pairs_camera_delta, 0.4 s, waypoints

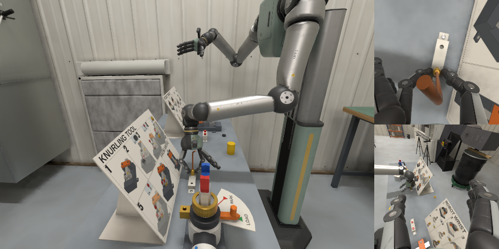R 18 -421 1036, -50 63 -59, -87 -34 37, 126, tips 0 -75 145, 23 74 147, 0 74 147, -23 74 147. L 23 187 739, 4 100 1, -100 4 -3, 15, tips 0 18 145, 23 -102 129, 0 -15 147, -23 -98 133. Base. Camera 475, -3 -94 -35

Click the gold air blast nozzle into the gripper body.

R: rotation rx=+0.1 ry=+0.0 rz=+0.0 | L: position x=+0 y=+0 z=+0 grip=-15 thumb thumb_x=+0 thumb_y=-15 thumb_z=-6 index index_x=+0 index_y=+5 index_z=+4 middle middle_x=+0 middle_y=+24 middle_z=-10 ring ring_x=+0 ring_y=-2 ring_z=-1 | base forward=+0 left=+0 turn_left=+0.0
